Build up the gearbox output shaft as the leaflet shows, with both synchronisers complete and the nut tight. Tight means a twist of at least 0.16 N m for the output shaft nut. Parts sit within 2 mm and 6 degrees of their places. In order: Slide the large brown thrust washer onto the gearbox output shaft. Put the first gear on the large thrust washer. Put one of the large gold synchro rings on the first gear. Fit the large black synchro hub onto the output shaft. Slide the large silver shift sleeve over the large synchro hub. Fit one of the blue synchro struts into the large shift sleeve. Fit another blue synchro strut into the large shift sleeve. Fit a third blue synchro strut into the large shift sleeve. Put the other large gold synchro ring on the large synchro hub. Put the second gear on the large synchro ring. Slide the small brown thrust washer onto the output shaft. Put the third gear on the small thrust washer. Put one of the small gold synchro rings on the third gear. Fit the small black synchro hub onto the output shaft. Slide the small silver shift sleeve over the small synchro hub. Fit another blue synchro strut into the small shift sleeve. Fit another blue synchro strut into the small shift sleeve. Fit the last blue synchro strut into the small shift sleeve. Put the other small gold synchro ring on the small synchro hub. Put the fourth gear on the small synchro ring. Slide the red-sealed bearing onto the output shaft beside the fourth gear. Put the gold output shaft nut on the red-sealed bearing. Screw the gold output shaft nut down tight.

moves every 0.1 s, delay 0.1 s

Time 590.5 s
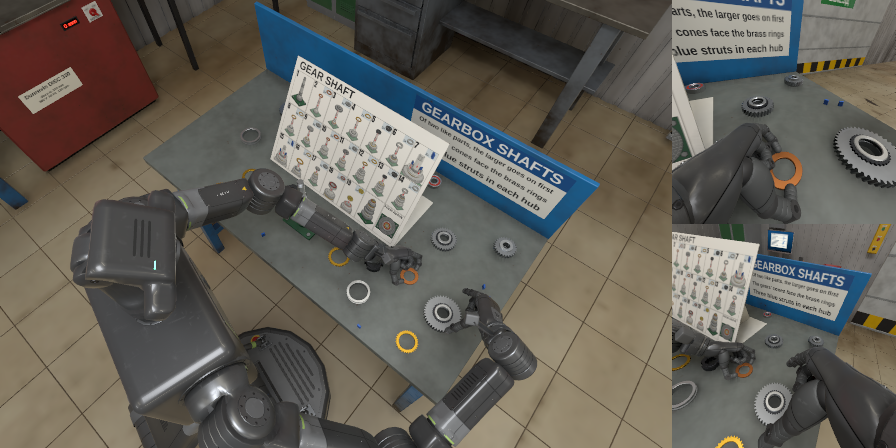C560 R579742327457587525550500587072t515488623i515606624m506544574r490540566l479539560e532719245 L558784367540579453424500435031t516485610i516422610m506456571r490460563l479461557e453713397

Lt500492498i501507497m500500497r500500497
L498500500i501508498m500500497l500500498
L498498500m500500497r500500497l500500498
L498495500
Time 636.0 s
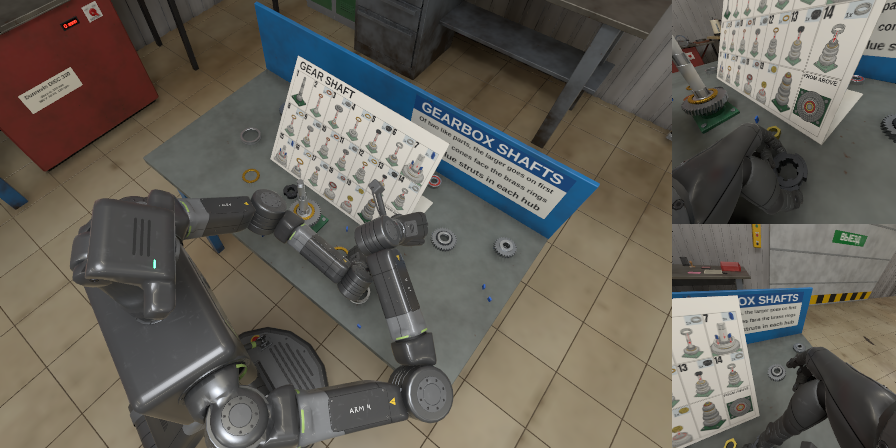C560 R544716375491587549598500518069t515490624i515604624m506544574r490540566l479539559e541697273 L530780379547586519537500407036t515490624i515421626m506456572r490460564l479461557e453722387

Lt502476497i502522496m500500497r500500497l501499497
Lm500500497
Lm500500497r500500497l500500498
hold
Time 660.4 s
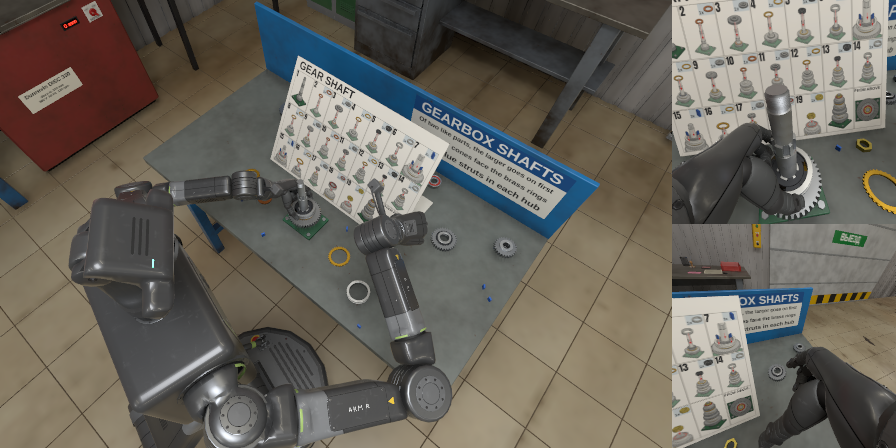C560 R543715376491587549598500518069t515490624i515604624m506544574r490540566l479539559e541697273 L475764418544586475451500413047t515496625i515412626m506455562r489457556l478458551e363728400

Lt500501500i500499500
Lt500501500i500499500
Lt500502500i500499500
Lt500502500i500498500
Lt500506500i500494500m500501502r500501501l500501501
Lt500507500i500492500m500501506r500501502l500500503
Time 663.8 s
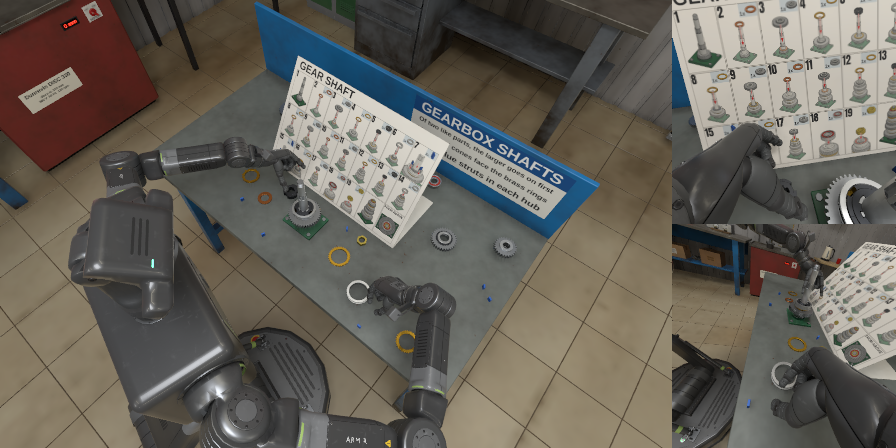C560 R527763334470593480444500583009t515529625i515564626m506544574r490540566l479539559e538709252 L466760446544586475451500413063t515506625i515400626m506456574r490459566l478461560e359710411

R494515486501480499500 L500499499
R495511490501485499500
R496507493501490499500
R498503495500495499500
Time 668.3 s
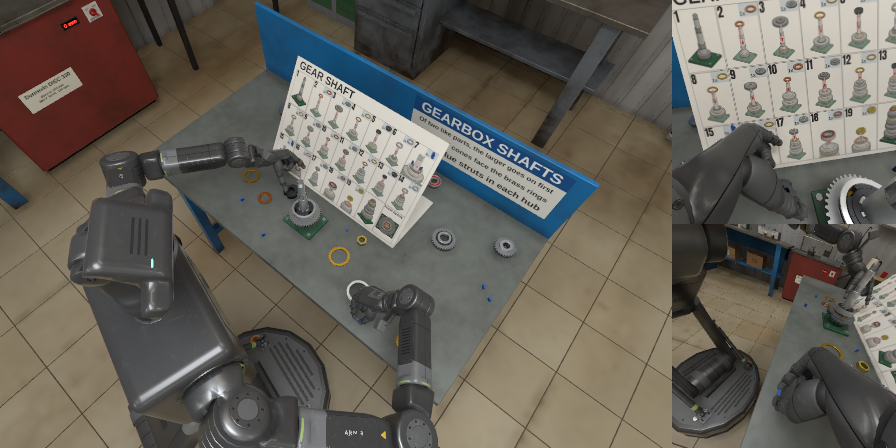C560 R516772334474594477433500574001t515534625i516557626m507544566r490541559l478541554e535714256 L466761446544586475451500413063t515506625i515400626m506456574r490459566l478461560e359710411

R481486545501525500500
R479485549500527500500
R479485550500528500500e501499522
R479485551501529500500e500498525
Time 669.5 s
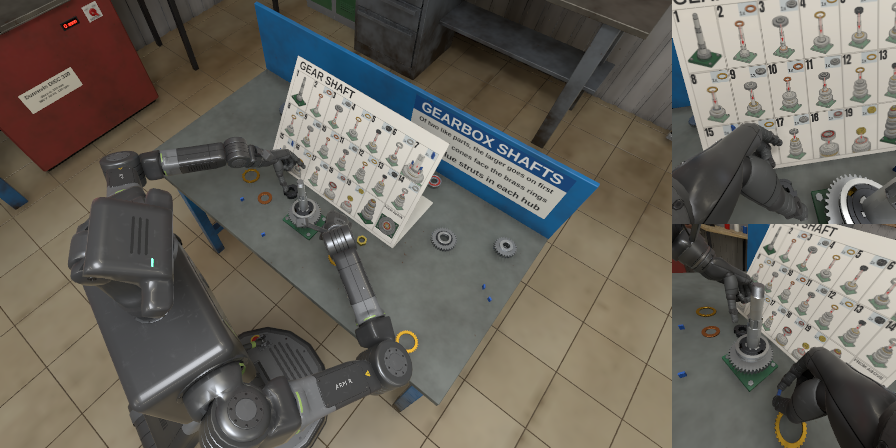C560 R490755396468594512538501593001t515534625i516557626m507544566r490541559l478541554e522718295 L466761446544586475451500413063t515506625i515400626m506456574r490459566l478461560e359710411

R484491536500522500500e475491543
R488497527500516500500e483484535
R490503519500511500500e489484526
R493510512500506499500e492489518
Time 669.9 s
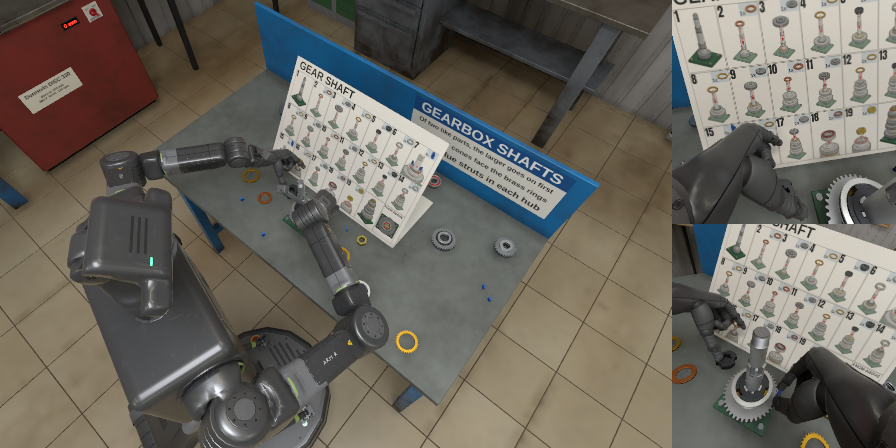C560 R483753410472594521561500579001t515534625i516557626m507544566r490541559l478541554e515714309 L466760446544586475451500413063t515506625i515400626m506456574r490459566l478461560e359710411

R495512507e494494511
R496510503e496497506
hold
hold
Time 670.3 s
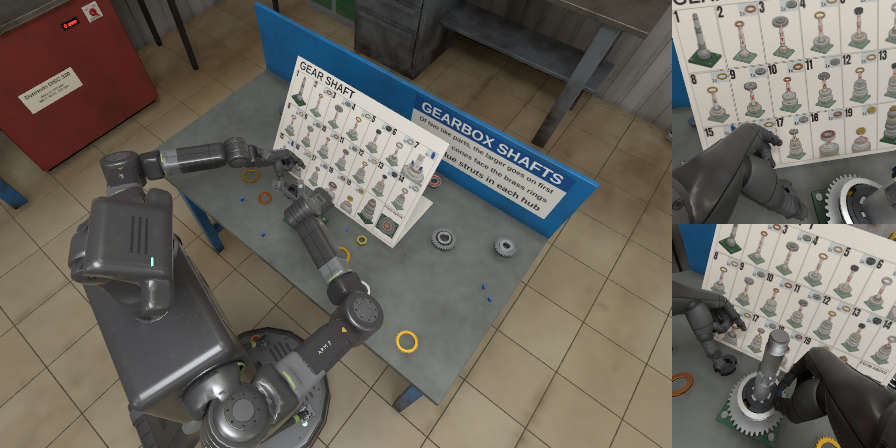C560 R481757413474594522564500577001t515534625i516557626m507544566r490541559l478541554e513712311 L466760446544586475451500413063t515506625i515400626m506456574r490459566l478461560e359710411

hold
R501501499500501500500
R502503499
R501505499
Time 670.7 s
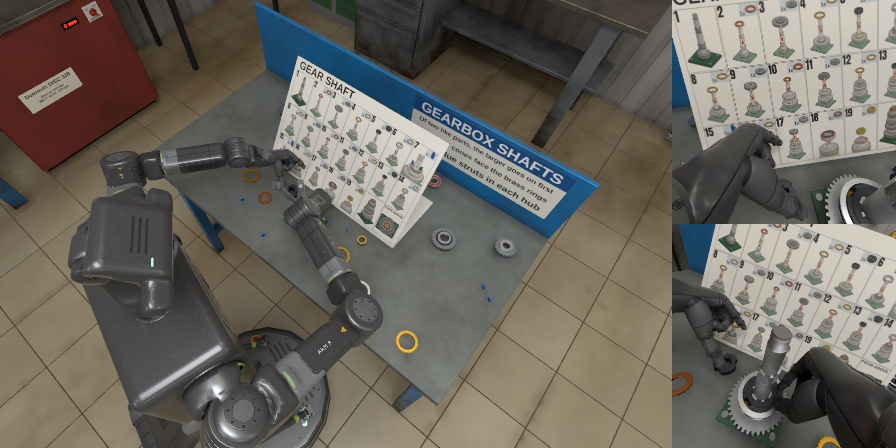C560 R481758413474594522565500576001t515534625i516557626m507544566r490541559l478541554e513712311 L466761446544586475451500413063t515506625i515400626m506456574r490459566l478461560e359710411

R500504499
R500503499
R500502499
hold
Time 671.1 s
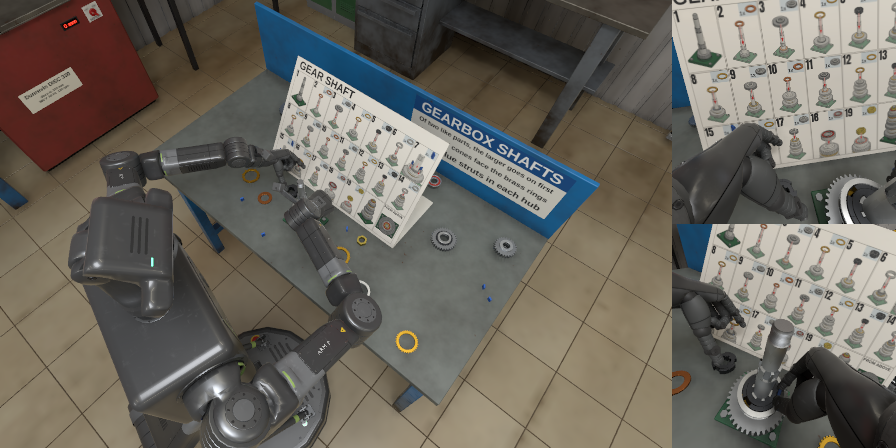C560 R482760413474594522565500576001t515534625i516557626m507544566r490541559l478541554e513713311 L466761446544586475451500413063t515506625i515400626m506456574r490459566l478461560e359710411

hold
hold
Rt501506498i501494498
Rt500502500i500498500
Rt500499500i500501500
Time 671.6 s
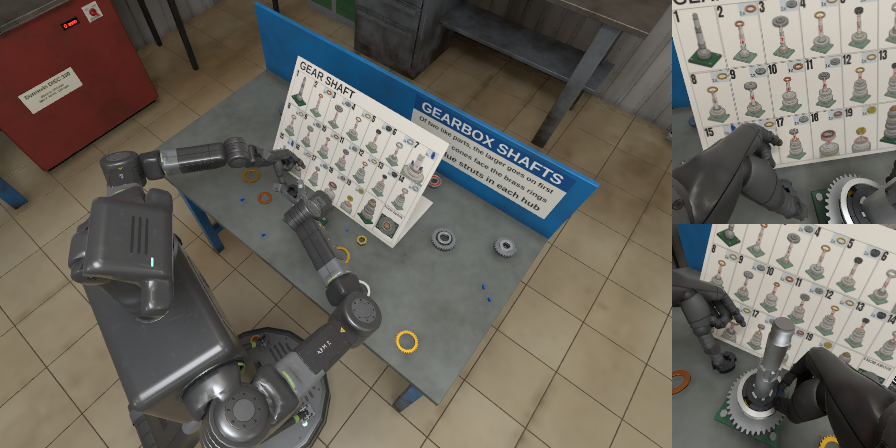C560 R481760413474594522565500576001t515534625i516557626m507544566r490541559l478541554e512713311 L466761446544586475451500413063t515506625i515400626m506456574r490459566l478461560e359710411

R500499499t500499500i500501500
Rt500498500i500502500
Rt500498500i499503500
Rt500496500i499505500m500500501r500500501l500500501
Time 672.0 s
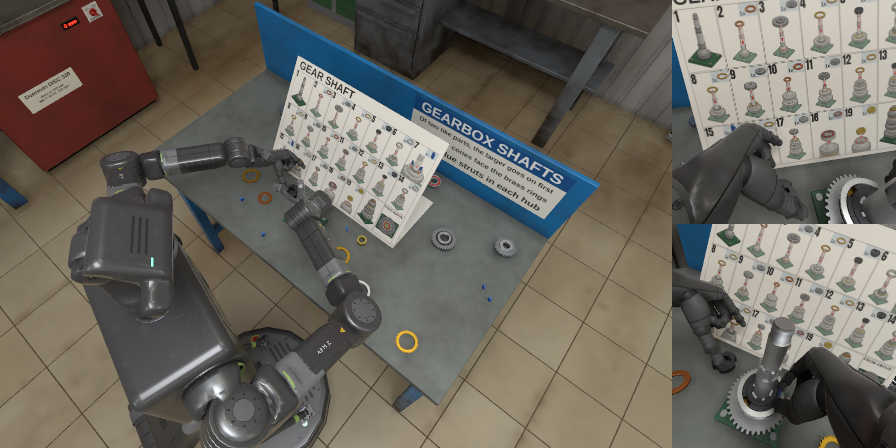C560 R481760413474594522565500576004t515532625i516559626m507544566r490541559l478541554e512713311 L466761446544586475451500413063t515506625i515400626m506456574r490459566l478461560e359710411

Rt500498499i499504499m500501503r500500502l500500502
Rt501500499i500502499m500501504r500500503
Rm500501504r500500503l500500502
Rt500501500r500500503
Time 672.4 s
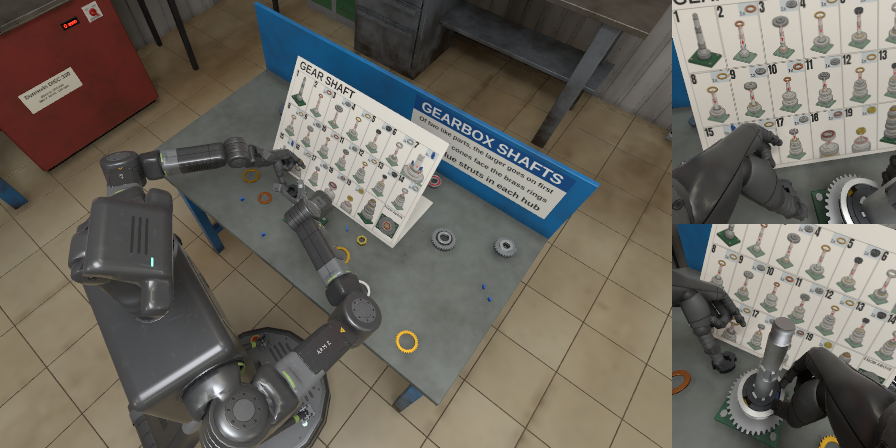C560 R481760413474594522565500576008t515530624i515563625m507545570r490541562l478540555e512713311 L466761446544586475451500413063t515506625i515400626m506456574r490459566l478461560e359710411

Rm500500502l500500502
Rr500500502
Rm500500501r500500502
Rm499499501l501500501
Rr500499501
R500497498500500501500t500494500i500506500m500499501
R500494498501500502500t500493500i499507500m500500501l500499501
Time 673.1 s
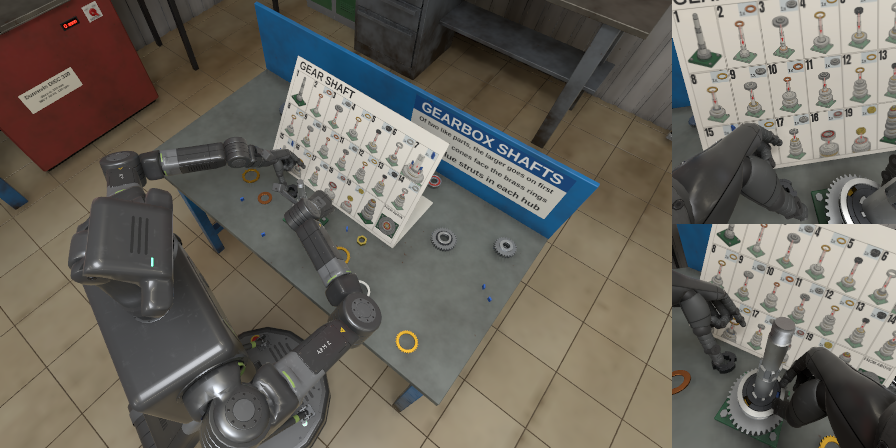C560 R481760413474594522565500576008t515531624i515563625m506544573r490540566l479540558e513713311 L466761446544586475451500413063t515506625i515400626m506456574r490459566l478461560e359710411

R500494496503500504500m500500501
R499496494506500506500e508504488
R499500490510500510500i500501500e512508480
R498501488513499514500e513514473
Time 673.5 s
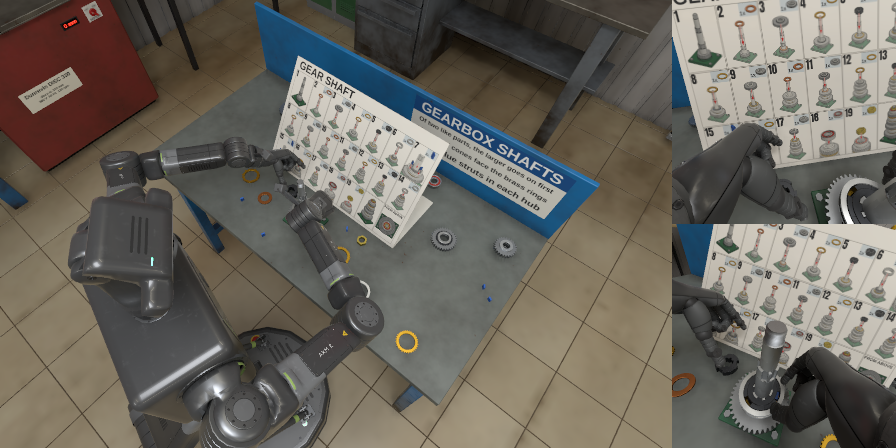C560 R481758412468591527565500576017t515524624i515570625m506544574r490540566l478539559e516715306 L466760446544586475451500413063t515506625i515400626m506456574r490459566l478461560e359710411

R498502487514499516500e511517470
R498501488513499516500
R498501490511499513500
R498502492508499509500
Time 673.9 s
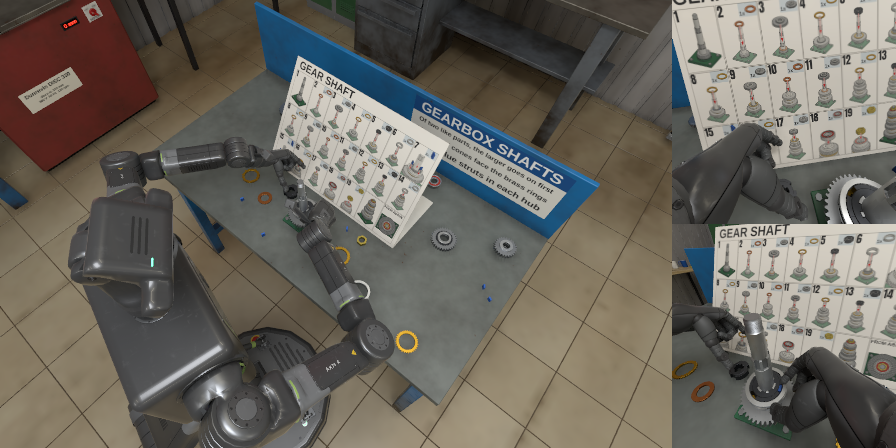C560 R480759408450576541564500577018t515524624i515570625m506544574r490540566l478539559e519722295 L466760446544586475451500413063t515506625i515400626m506456574r490459566l478461560e359710411

R499502495505500506500
R500504498
R501505499
R500504499
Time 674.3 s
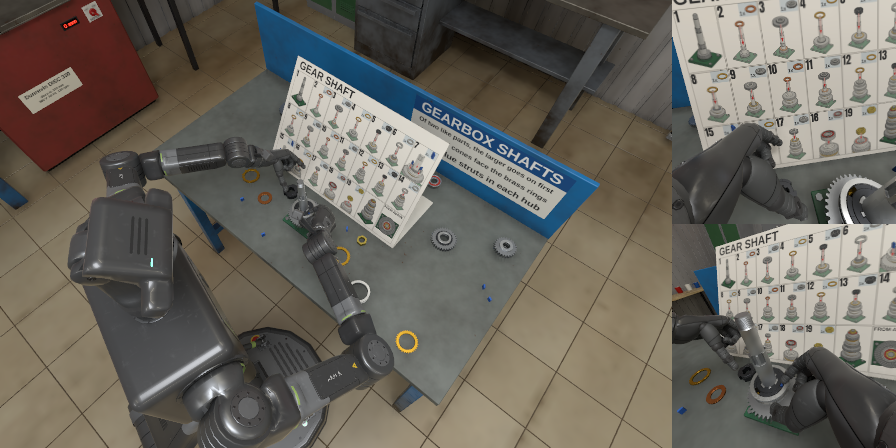C560 R479760407444570546564500577018t515524624i515570625m506544574r490540566l478539559e519725292 L466761446544586475451500413063t515506625i515400626m506456574r490459566l478461560e359710411

R499502499
hold
R499500500
R499500500
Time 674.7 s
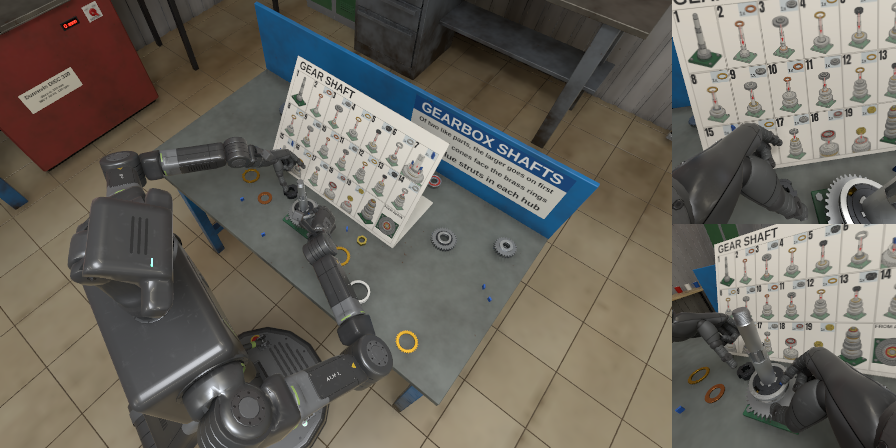C560 R479761407444570546564500577018t515524624i515570625m506544574r490540566l478539559e518725292 L466761446544586475451500413063t515506625i515400626m506456574r490459566l478461560e359710411

R499499500
R499499500
R499497500
R499496500
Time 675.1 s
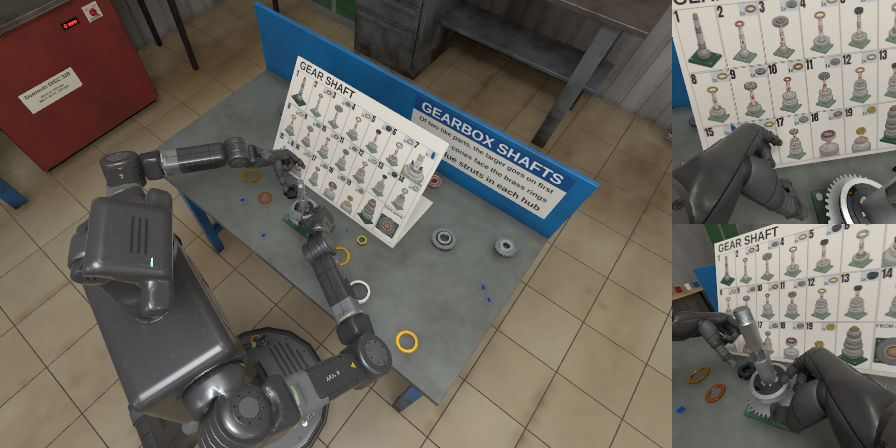C560 R478761407444570545564500577018t515524624i515570625m506544574r490540566l478539559e518726292 L466761446544586475451500413063t515506625i515400626m506456574r490459566l478461560e359710411

R500494499
R500494499
R502494498
R504495496
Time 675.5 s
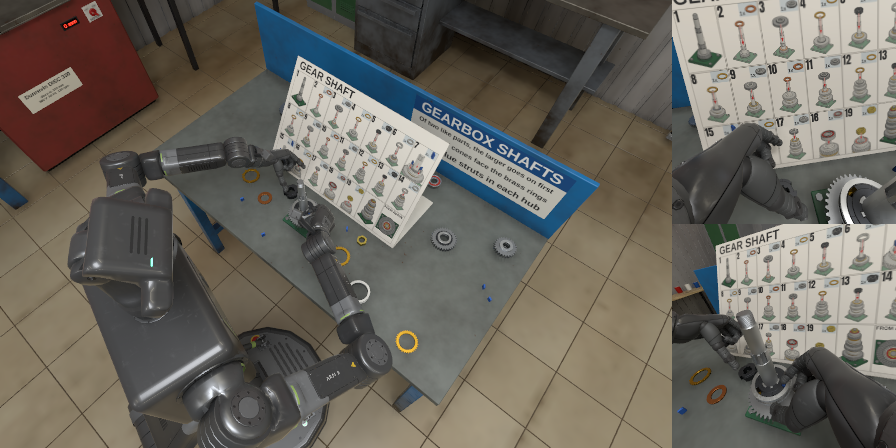C560 R478759407444570545564500577018t515524624i515570625m506544574r490540566l478539559e518725292 L466761446544586475451500413063t515506625i515400626m506456574r490459566l478461560e359710411

R506495495
R506496494
R504496495
hold
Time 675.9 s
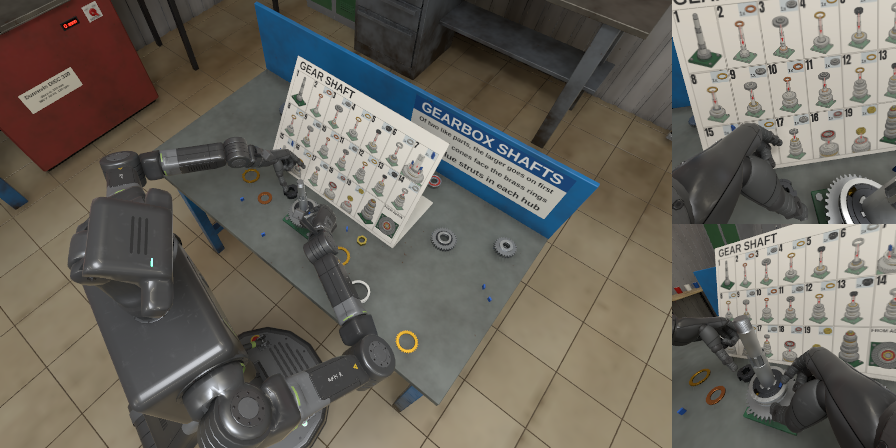C560 R480758406444570545564500577018t515524624i515570625m506544574r490540566l478539559e520724290 L466761446544586475451500413063t515506625i515400626m506456574r490459566l478461560e359710411

hold
hold
R501492500e504493503 L506494499500499501500t500496500i500503500
R502485499 L514488498500498501500t500490500i500509500
